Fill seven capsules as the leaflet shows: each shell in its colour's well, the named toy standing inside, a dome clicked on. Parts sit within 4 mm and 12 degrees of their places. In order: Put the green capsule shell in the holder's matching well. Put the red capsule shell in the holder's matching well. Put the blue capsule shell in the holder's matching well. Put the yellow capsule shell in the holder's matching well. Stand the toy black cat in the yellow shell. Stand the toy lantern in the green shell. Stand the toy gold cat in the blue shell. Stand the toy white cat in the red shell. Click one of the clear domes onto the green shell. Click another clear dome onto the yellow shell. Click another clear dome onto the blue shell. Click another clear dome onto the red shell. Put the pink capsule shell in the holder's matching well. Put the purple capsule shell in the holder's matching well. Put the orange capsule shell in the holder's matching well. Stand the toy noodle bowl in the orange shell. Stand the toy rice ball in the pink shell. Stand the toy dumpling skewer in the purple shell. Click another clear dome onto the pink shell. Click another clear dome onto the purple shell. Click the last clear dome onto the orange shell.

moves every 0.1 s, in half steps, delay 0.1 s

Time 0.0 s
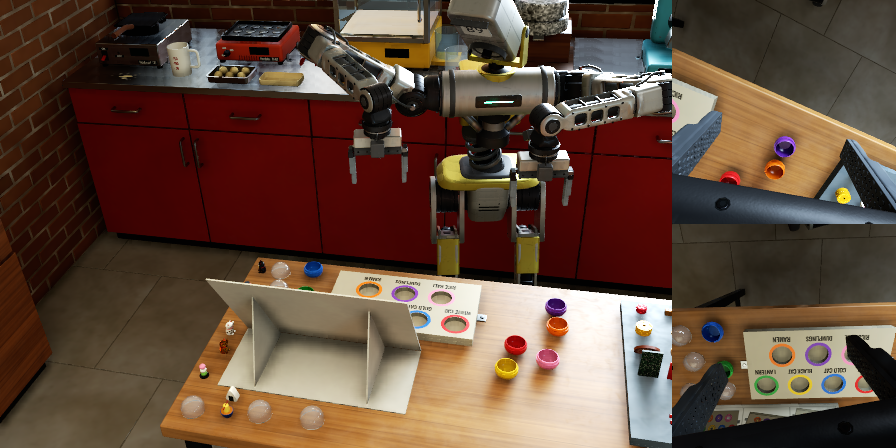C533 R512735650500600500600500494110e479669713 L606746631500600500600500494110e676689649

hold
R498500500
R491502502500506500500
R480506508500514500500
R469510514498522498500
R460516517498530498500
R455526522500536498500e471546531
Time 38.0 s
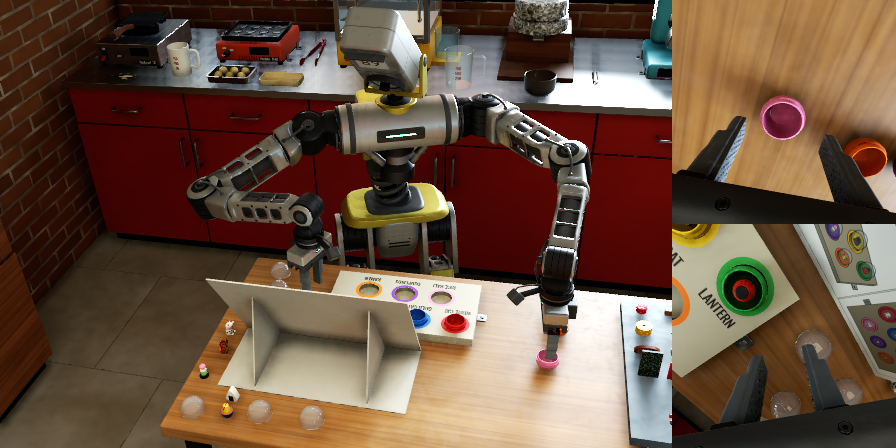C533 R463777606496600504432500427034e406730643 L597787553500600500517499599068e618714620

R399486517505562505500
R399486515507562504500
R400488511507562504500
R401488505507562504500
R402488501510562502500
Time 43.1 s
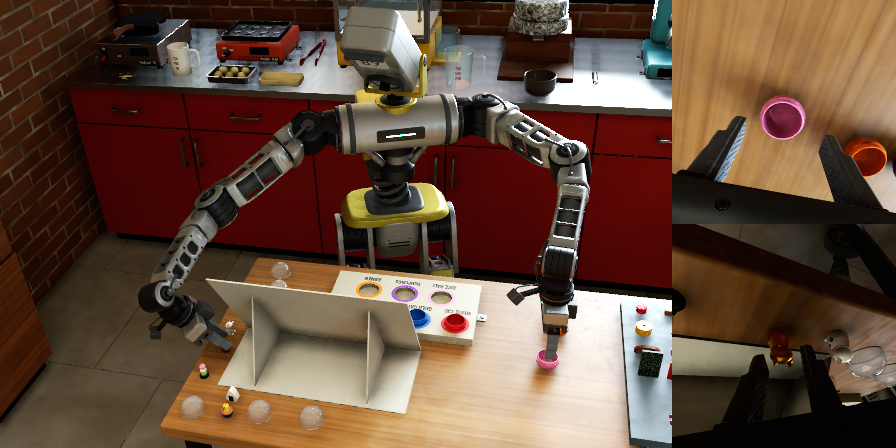C533 R419795579555581521464500593030e414737634 L597787553500600500517500599068e618714620

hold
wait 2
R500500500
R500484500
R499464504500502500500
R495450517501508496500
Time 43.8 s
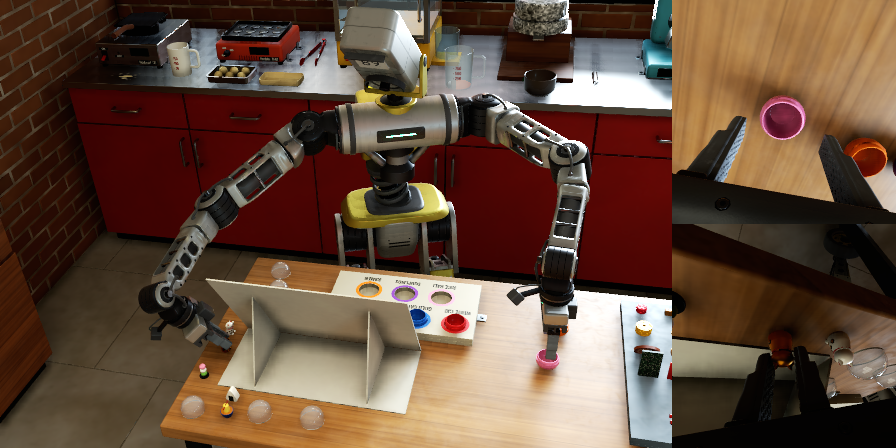C533 R419794579555581521464500593020e414737634 L597787553500600501517499599068e618714620

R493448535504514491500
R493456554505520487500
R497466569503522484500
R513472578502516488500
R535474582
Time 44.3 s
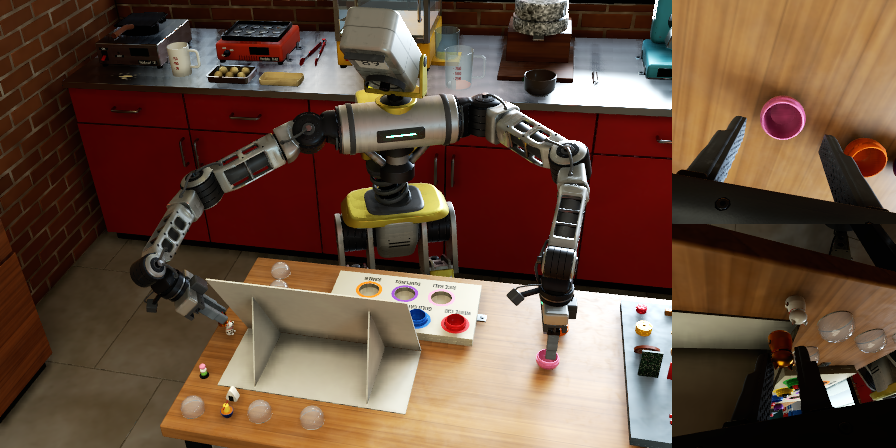C533 R417782590564576514478500597020e403730651 L597787553500600501517499599068e618714620

R557482581500490502500
R573492576499476506500
R582506569499464506500
R588516562499454504500
R588518558498450502500
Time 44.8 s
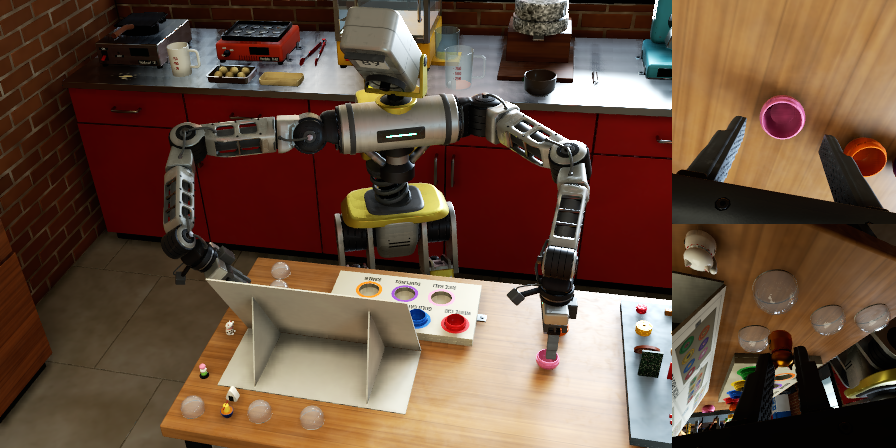C533 R436779613558577525461500592020e397710665 L597787553500600501517499599068e618714620

R587516556498450502500
R587516554497454504500
R584516547497460504500
R566516536495470503500
R546514523495482503500
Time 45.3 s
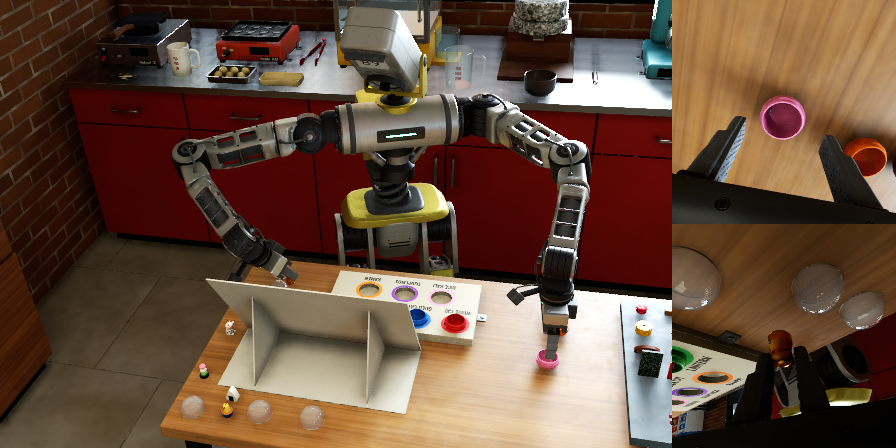C533 R457784626542579544428500570020e398721661 L597787553500600500517499599068e618714620

R524508511498492502500
hold
hold
hold
R500516500
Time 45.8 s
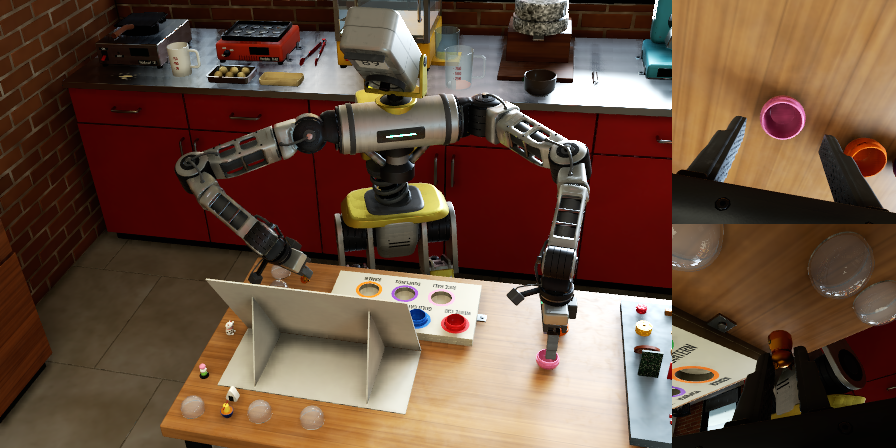C533 R463785629537581545423500563020e399727659 L597787553500600500517500599068e618714620

R502534502
R502540502
R500534500
R500526500
R500518500
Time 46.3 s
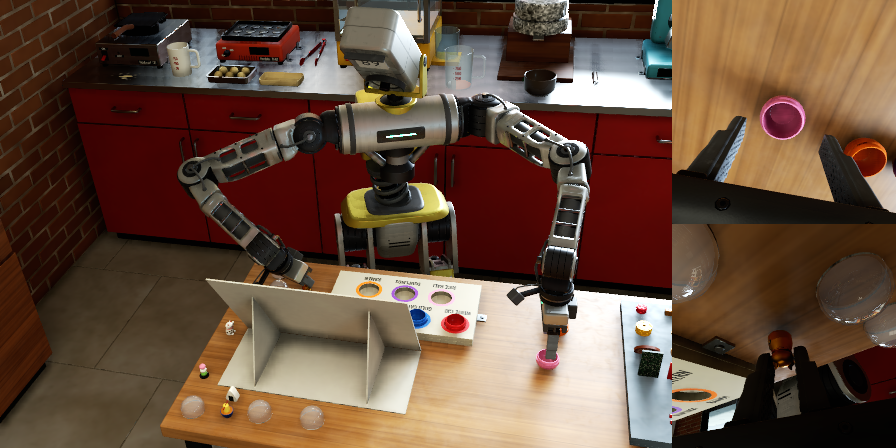C533 R464794629537581546423500563020e400731659 L597787553500600500517500599068e618714620

hold
R500502500500500500511
hold
hold
hold
R500496500
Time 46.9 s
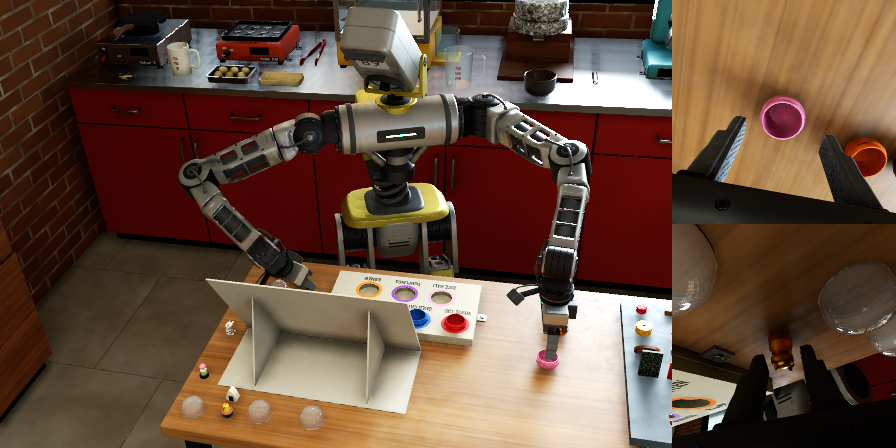C533 R464795629537581546423500563031e401732659 L597787553500600500517499599068e618714620

R500480500
R500464500500496502500
R498460500493480505500
R494466499486462507503
R492478500482450511500
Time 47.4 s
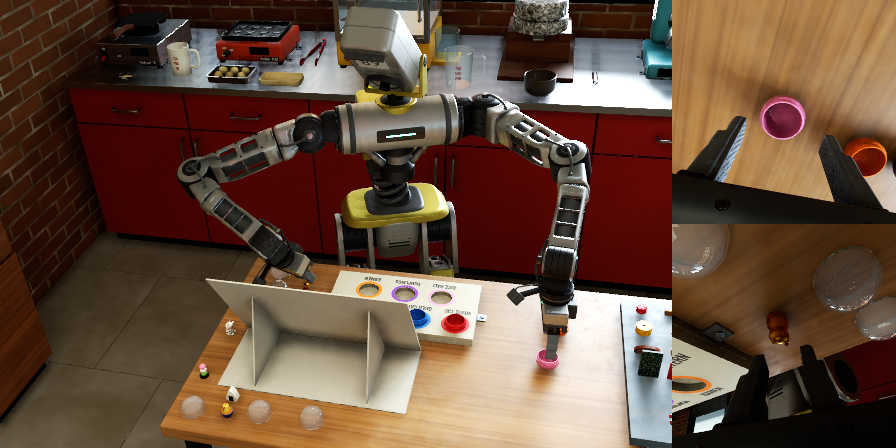C533 R463788629531583546416500555031e400730658 L597787553500600500517500599068e618714620

R492488500478442510500
R494492499474438507500
R496492497473436505500
R499494496473438503500
R501494496476442499500
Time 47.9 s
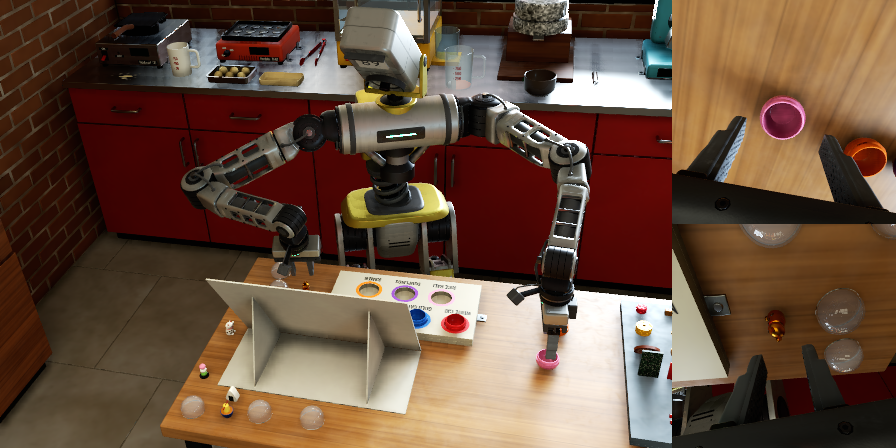C533 R462785629501594533400501501034e403734653 L597787553500600500517499599068e618714620

R502496498482454498500
R504498501486470497500
R502500500492486498500
R500500500498496500500
hold
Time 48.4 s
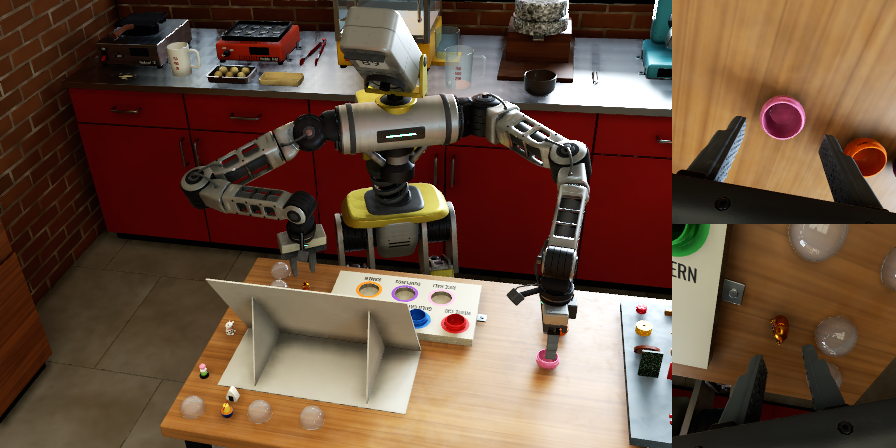C533 R462784628494598520404500471034e403734653 L597787553500600500517500599068e618714620

hold
R500518502
R500536502
R500540502
R500536500500502500496
R500528500
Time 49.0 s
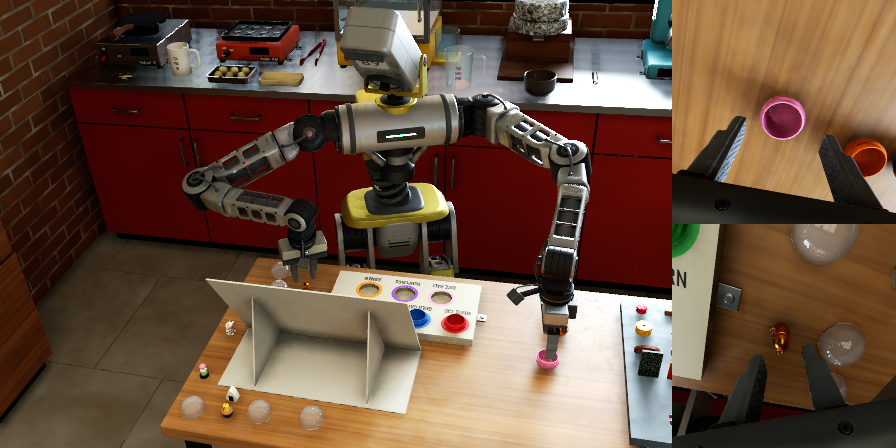C533 R462790628494598520404500471034e403735654 L597787553500600500517499599068e618714620

R500518500500500500481
hold
hold
R502506500
R502502500
R502488500500500498490
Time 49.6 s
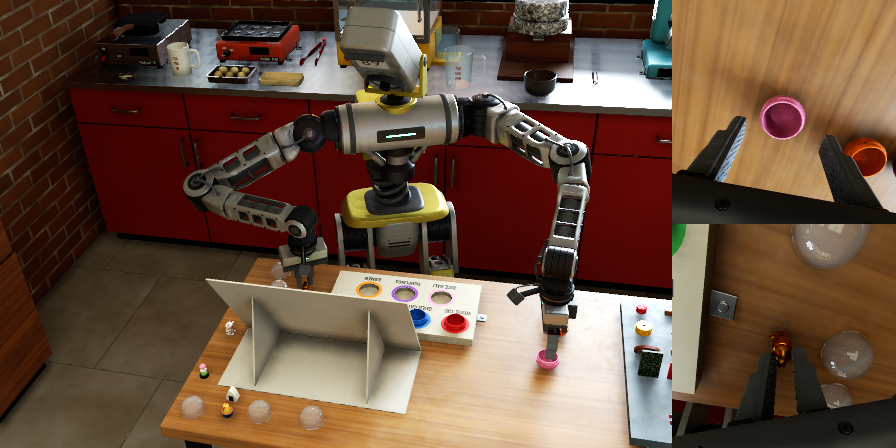C533 R462794628494598520404500471017e404737654 L597787553500600500517500599068e618714620

R504468499
R522448492500494500500
R546440485500488500500e536528440
R570456477500476500500e559534410
R587478470500464500500e577526391
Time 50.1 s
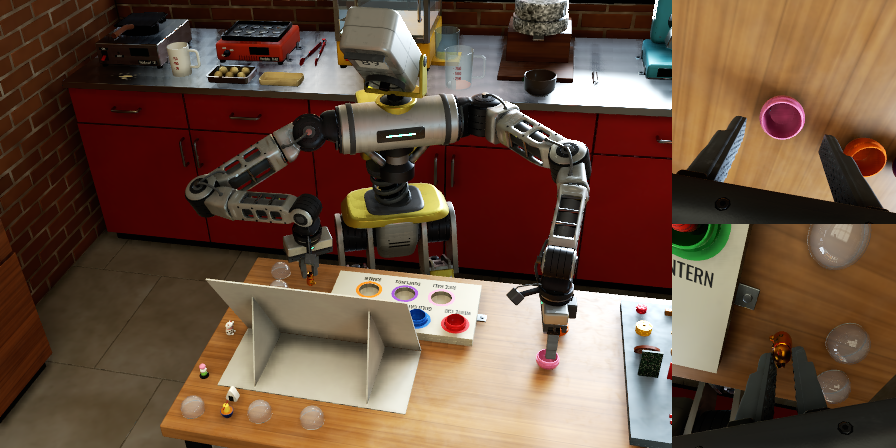C533 R467784627494598520406501467017e407739648 L597786553500600500517500599068e618714620

R594492468500460500500e585510390
R594498466500460500500e588490397
R593500461500460500500e588472405
R590500455500458498500e590458416
R588500448500458498500e586448427
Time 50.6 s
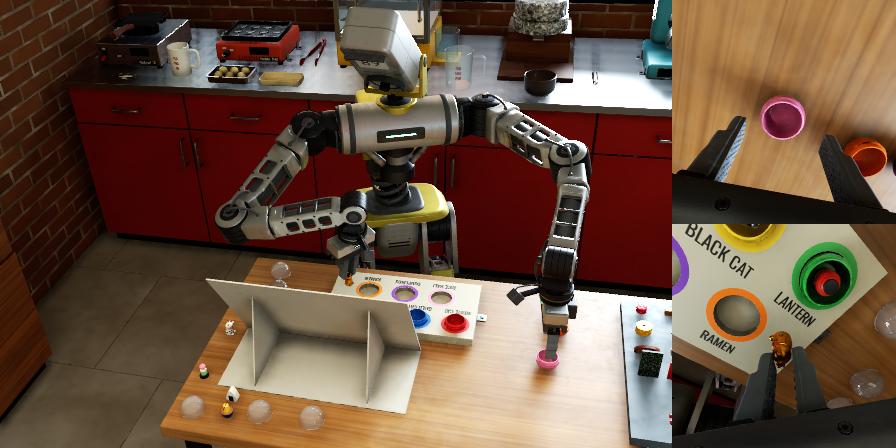C533 R492781618486598516423500436017e429740619 L597787553500600500517500599068e618714620

R584500445498460498500e585440439
R581498441498460498500e585444452
R580500436498460498500e587450462
R578500434498460498500e589464473
R573498439498462498500
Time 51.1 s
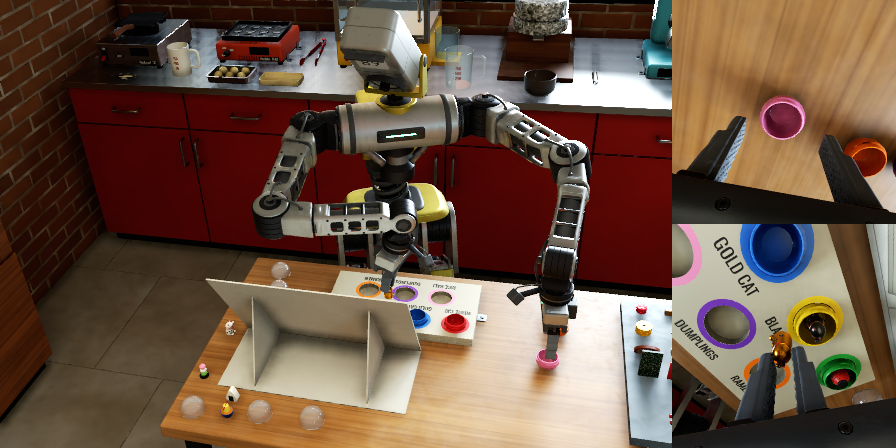C533 R517781600481598509457500410017e458723602 L597787553500600500517499599068e618714620

R556500452500472498500
R537502467500484500500
R520500483
hold
R500500500
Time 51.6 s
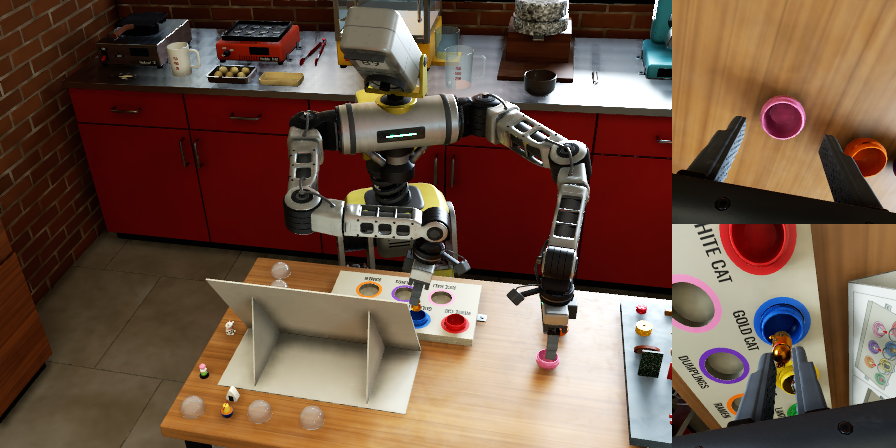C533 R528781590479598506474500403017e469722601 L597787553500600500517499599068e618714620

hold
R500504500
R498518500
R496532499
R498538500
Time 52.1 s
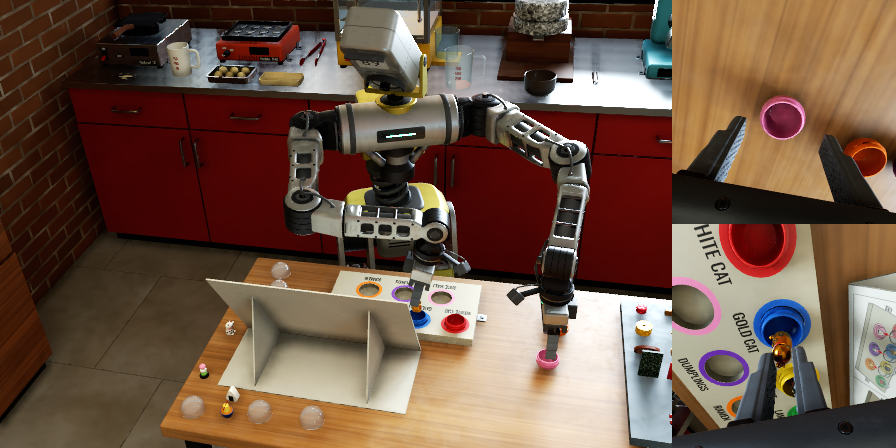C533 R528783590480598506474500403017e469723601 L597787553500600500517500599068e618714620

R500536500
R500526500
R500518500
hold
R500504500500500498511
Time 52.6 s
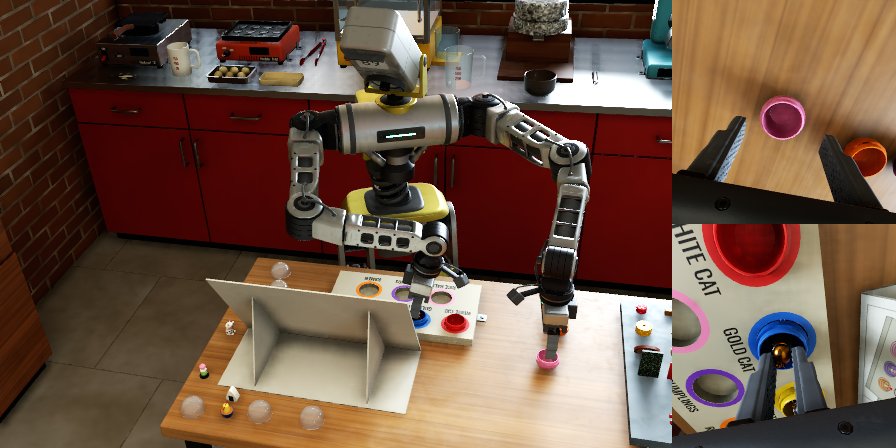C533 R528791590480598506474500403017e469727602 L597787553500600500517500599068e618714620

hold
hold
hold
R500498500
R500482500
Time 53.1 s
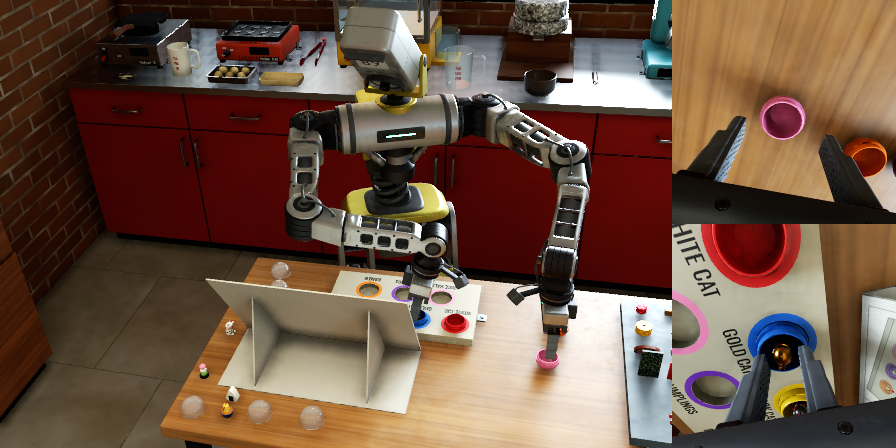C533 R528791590480598506474501403028e469727602 L597787553500600500517500599068e618714620

R496464501
R469458504498510498500
R439464510497522493503
R416480512496532489500
R404498512494536487503
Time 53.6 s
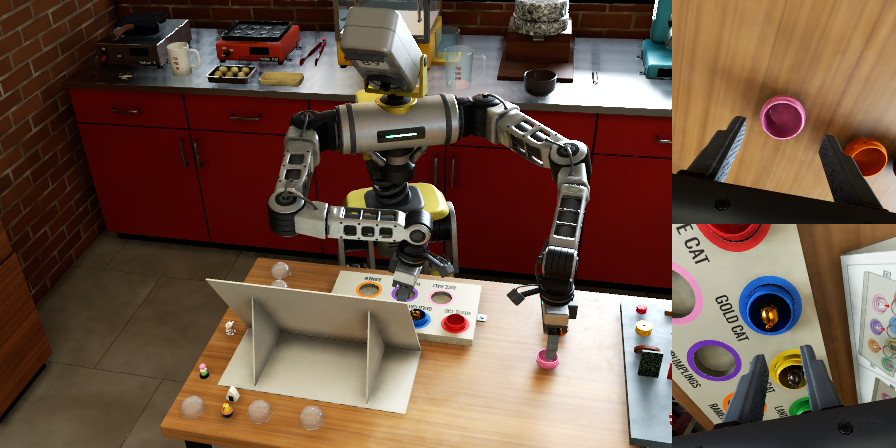C533 R519783592485599506463500407031e460724602 L597787553500600500517499599068e618714620

R400504511493540486500
R400500509491542486500
R399498505491542486500
R400496503489544486500
R398498502488544487500
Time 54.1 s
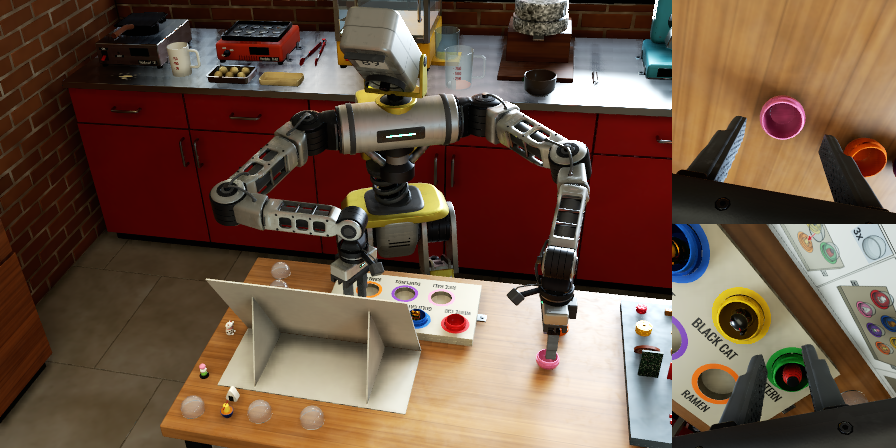C533 R491782594500600500431500428034e427723616 L597787553500600501517499599068e618714620

R398498502488544489500
R397500504487544491500
R397502504487544493500
R395502504485544495500
R393500503483544495500
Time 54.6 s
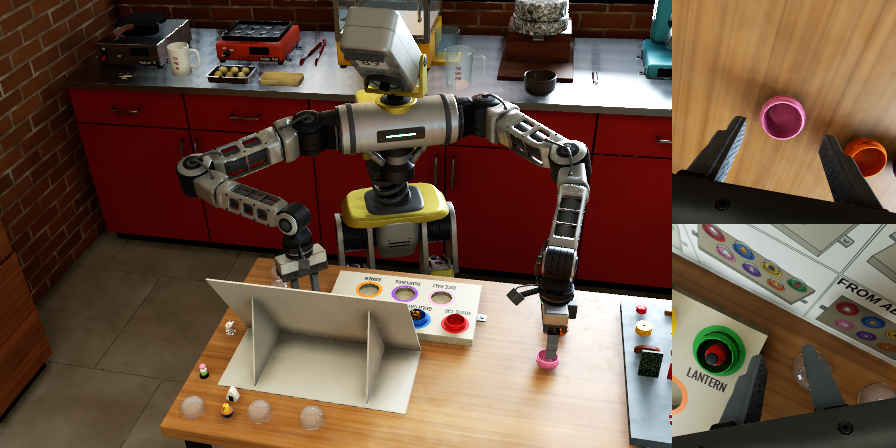C533 R463782595506599486407500463034e404719643 L597787553500600501517499599068e618714620

R393498503482544497500
R396498502482546498500
R397500496480546498500
R400504492480544500500
R411506488481538502500
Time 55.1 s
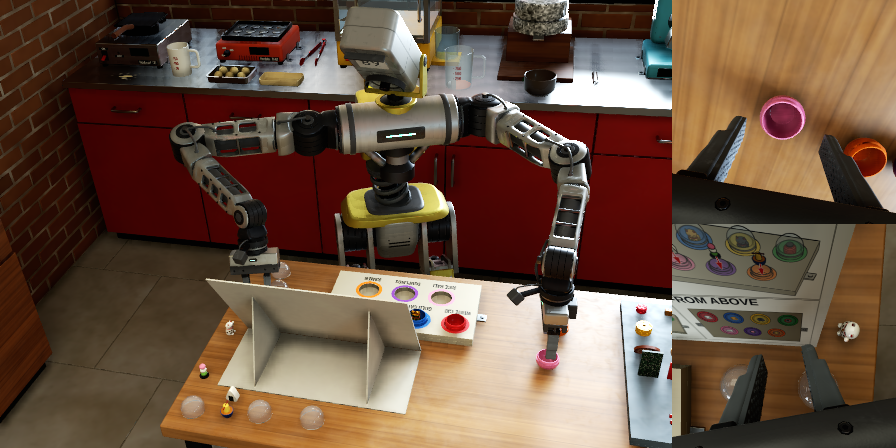C533 R434782595499594467400501505034e396711669 L597787553500600500517500599068e618714620

R423508485483534503500e499494528
R438508486487528504500e499504516
R452506486491520504500
R475504493495510503500
R492502498
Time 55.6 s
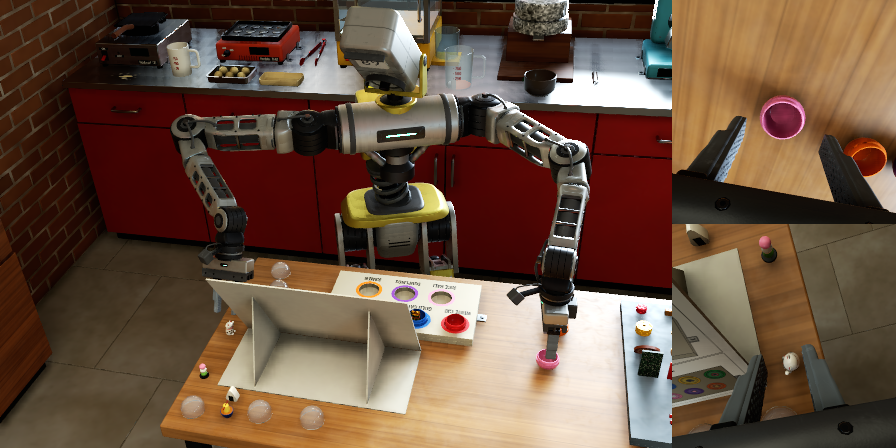C533 R417784592486589457405500530034e396709676 L597786553500600500517500599068e618713620

R500500500
hold
R502504500
R502518500
R504532503
R502536502
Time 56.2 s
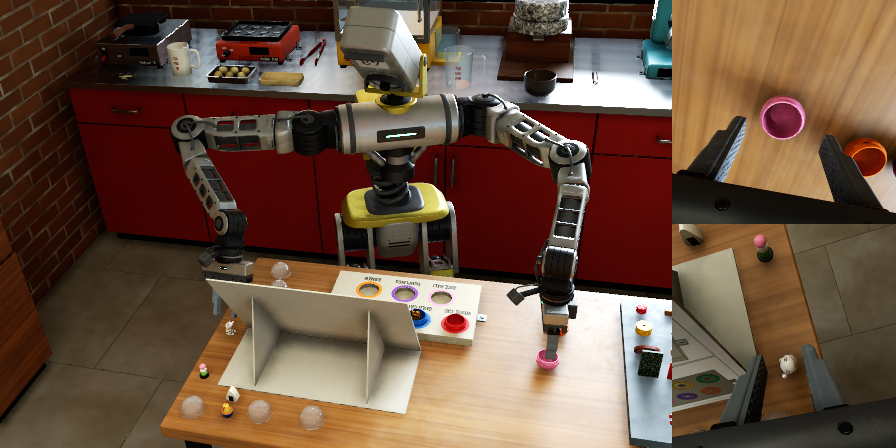C533 R417787592486589457405500531034e396709676 L597787553500600500517500599068e618714620

R502534500
R500524500
R500514500500500498496
R500508500
R500504500500500500479
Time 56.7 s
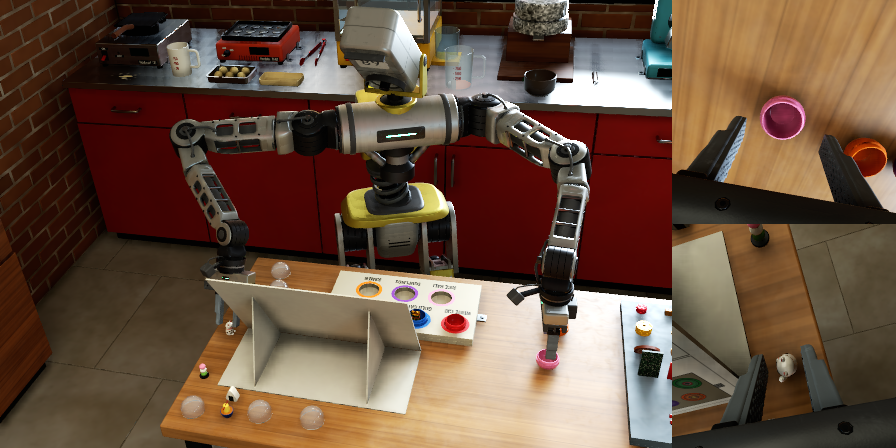C533 R417794592487589457405501531030e396710672 L597787553500600500517500599068e618713620

hold
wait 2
R500498500
R500482502500500500490
R502462502
R514450513504494499500
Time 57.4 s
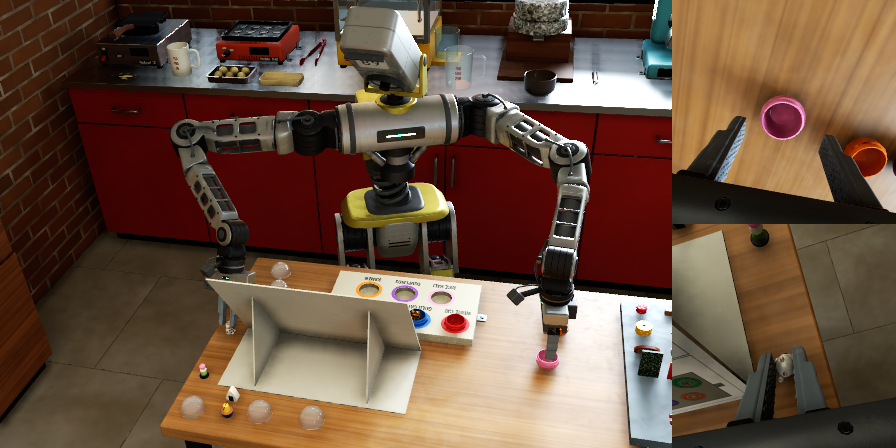C533 R417791592486589457405500531017e396710674 L597787553500600501517499599068e618714620

R528448524509486498500
R551460529513476496500
R575476525515470497500
R592486510511464498500
R603492496506462499500
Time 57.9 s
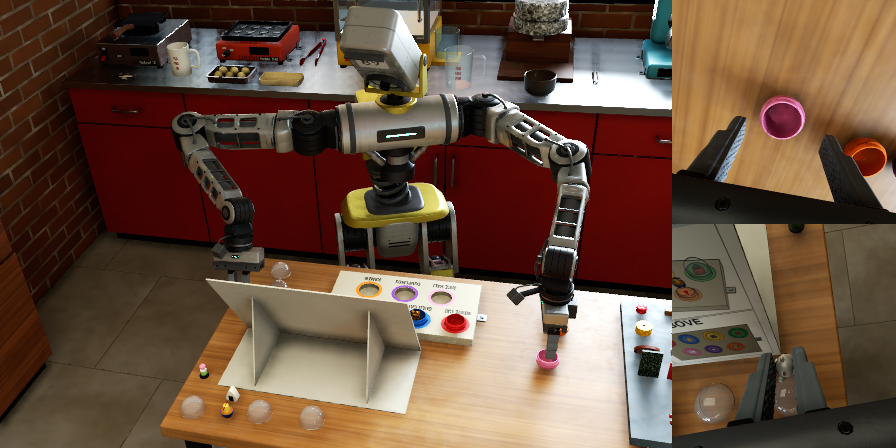C533 R428781598495593463401500515017e396708677 L597787553500600500517500599068e618714620

R607494486504462501500
R607496482500464500500
R608494481498464498500
R606494480498464498500
R606492480496464499500
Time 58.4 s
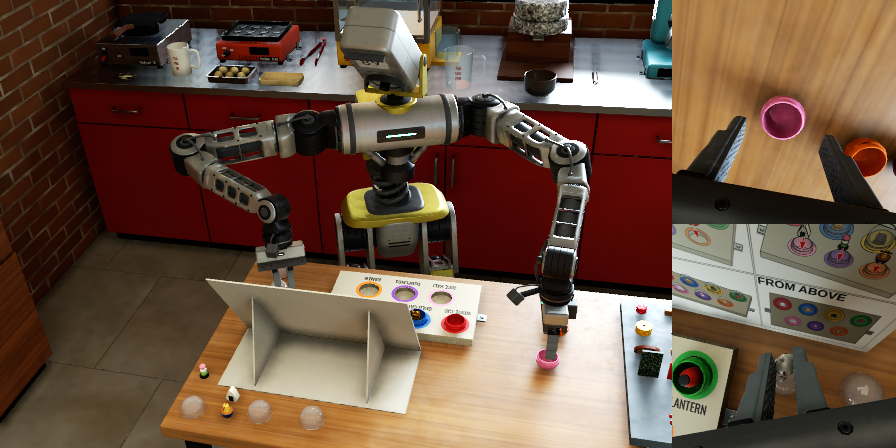C533 R457779594507594466402500480017e398715658 L597787553500600500517499599068e618713620

R608492481496464499500e536522411
R607490482496464497500e544516413
R607490484496464497500e549516418
R607490486495464497500e554516423
R608492489495464497500
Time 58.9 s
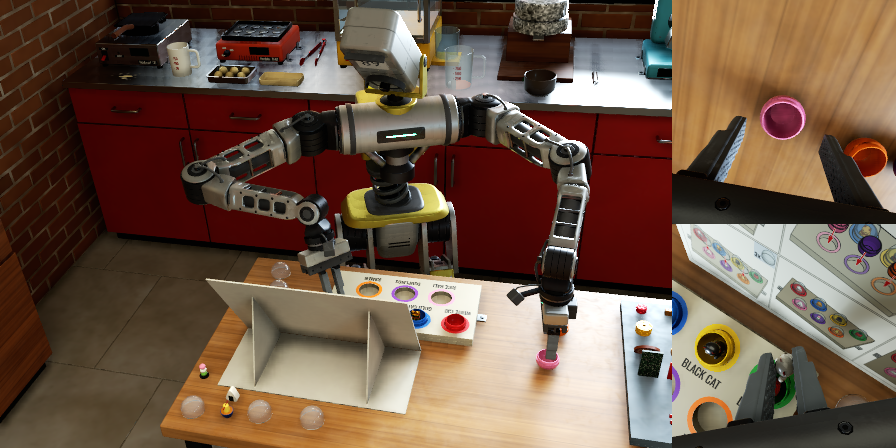C533 R486777589520593468415500448017e409721634 L597787553500600500517500599068e618714620

R608494489497462495500
R608494489497462495500
R608498491497464495500
R608500491497464495500
R606504490497464495500e581506453
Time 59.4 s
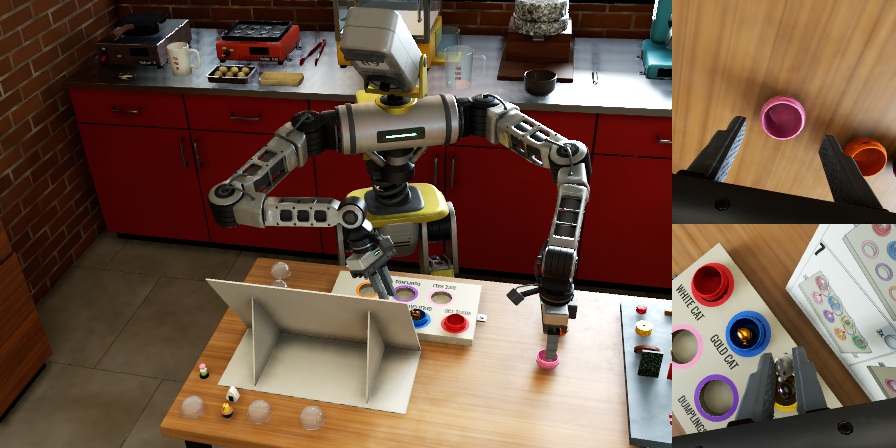C533 R516775586533591474438500421017e427726616 L597787553500600500517500599068e618714620

R605508492496466497500
R603514494496468497500
R599518495499468496500
R578516495499474496500
R554514496500484498500
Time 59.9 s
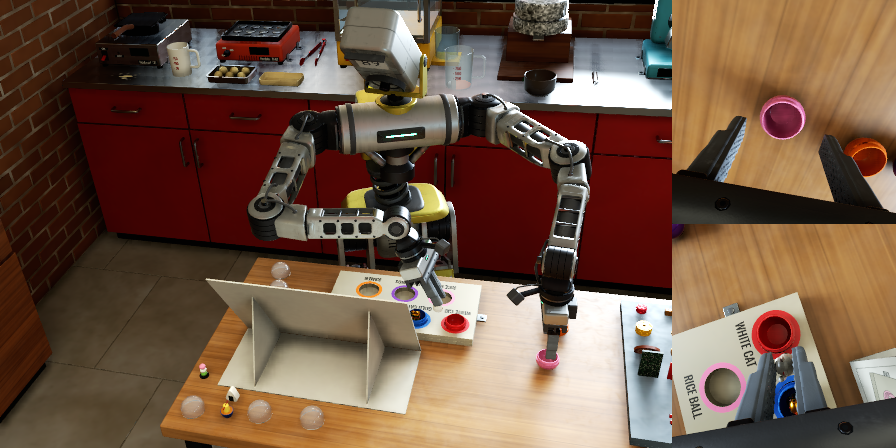C533 R545778584542589485467500406017e450728605 L597787553500600500517500599068e618714620

R527508499500492500500
hold
hold
hold
R500518498
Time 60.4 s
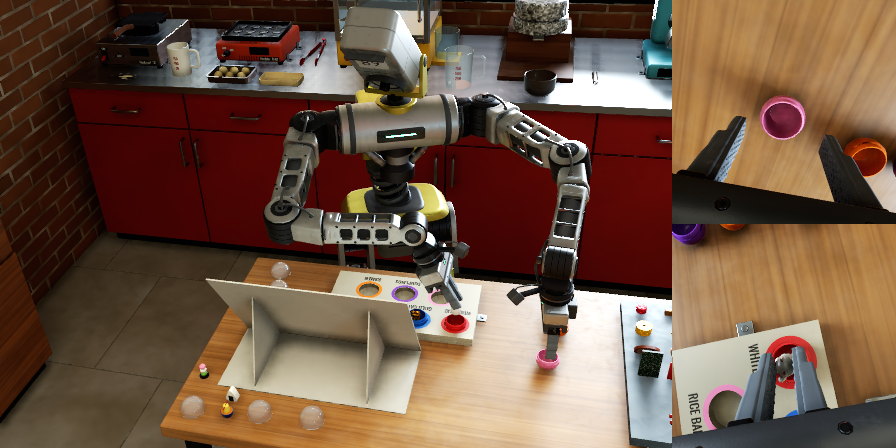C533 R552780584544589488474500403017e457730604 L597787553500600500517500599068e618714620

R500536498
R500540498
R498536498
R498528500
R500518500
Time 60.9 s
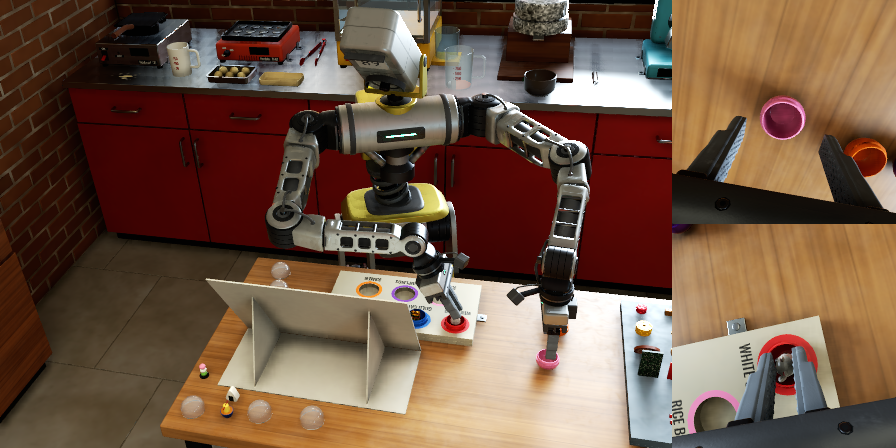C533 R552789583544589489474500403017e458734605 L597787553500600500517500599068e618714620

R500508500500502500500
R500502500500502500511
hold
hold
hold
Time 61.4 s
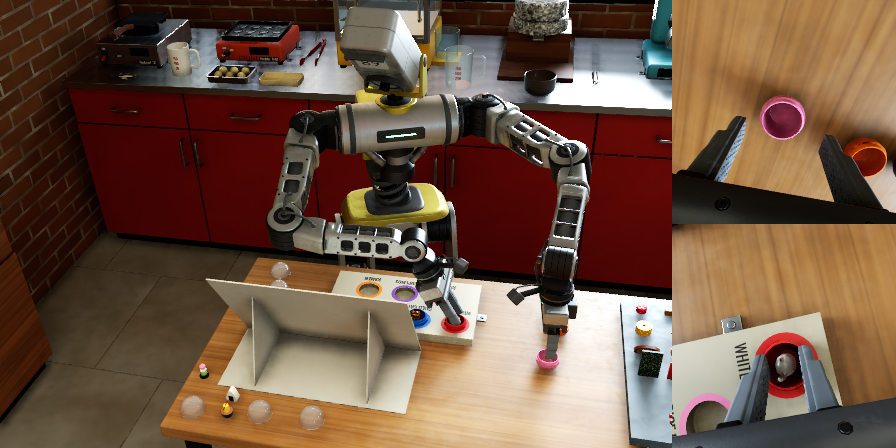C533 R552790583544589488474500404028e458735605 L597787553500600500517500599068e618714620

R500496500
R500478500
R494460501500500500503
R464452507500502502500
R430456515501504504506
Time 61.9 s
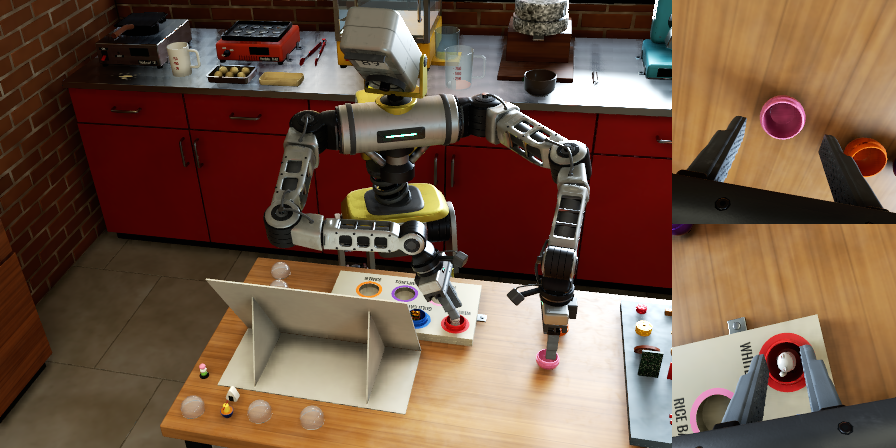C533 R550785583544589488473500404031e457733605 L597787553500600500517500599068e618714620

R407472518503508507500e417472518
R394490520504512509507e415474526
R389500523506514513500
R389502523506514513507
R389502523506514513500
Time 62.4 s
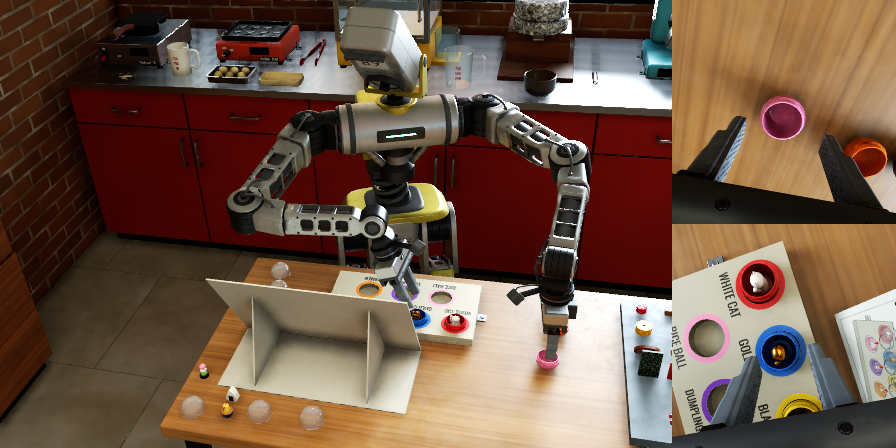C533 R524779589535593486464500407050e436726610 L597787553500600501517499599068e618714620

R389502523506514513507
R387504523506514513500
R387504523508514512508
R389502525508514512500
R389502523508514512504
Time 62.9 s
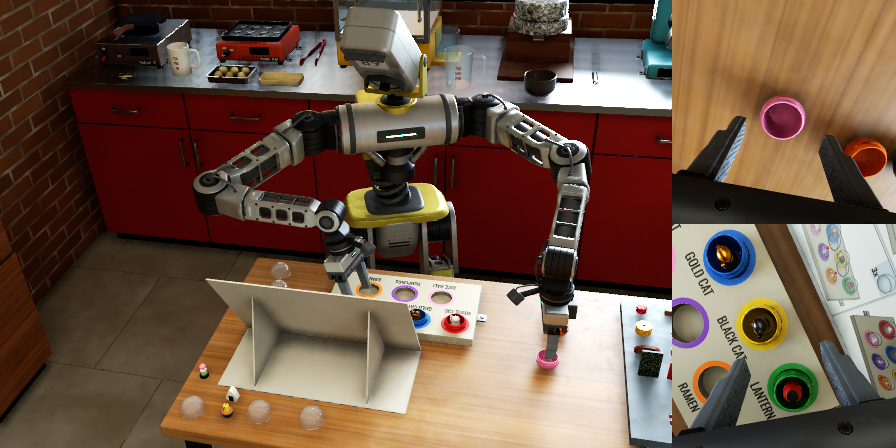C533 R493780595523597488451500413066e416722626 L597787553500600501517499599068e618714620

R389502523508514512500
R389502523508514512500
R389504525508514512500
R391504525508514512500
R391508523508514512500
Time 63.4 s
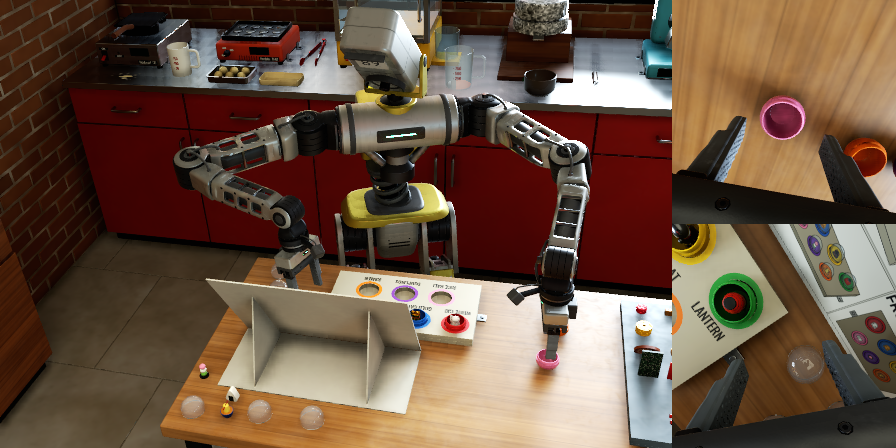C533 R460780603510599492439500421070e400716652 L597787553500600500517500599068e618714620

R391514523510516512500
R393524524510516512500
R402532521508514510500
R423532517505508507500
R449524510503504505500
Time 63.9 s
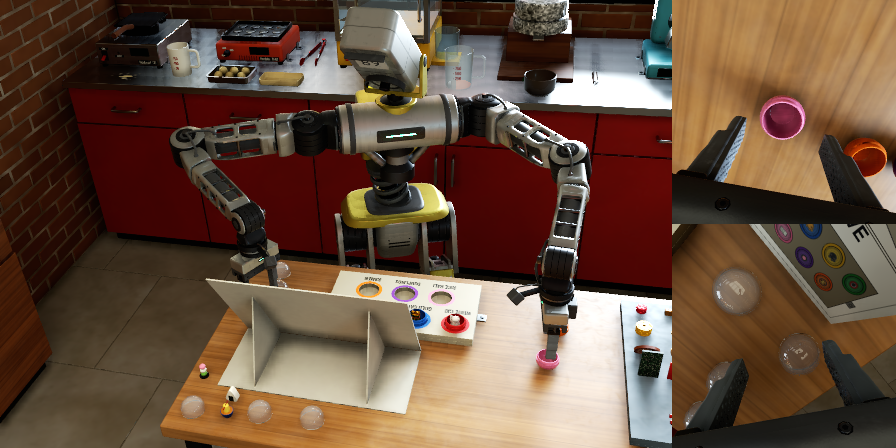C533 R435786608502600499430500429070e397712666 L597787553500600500517500599068e618714620

R475514505
hold
hold
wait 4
R500500498
hold
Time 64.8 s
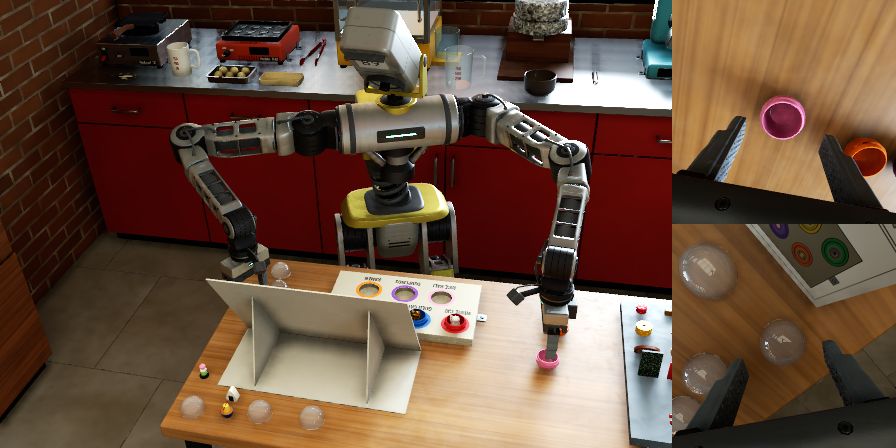C533 R431789609500600500429500429070e396711669 L597787553500600500517500599068e618714620

hold
hold
R502518502
R501538506
R499544506
R500538502500500500496
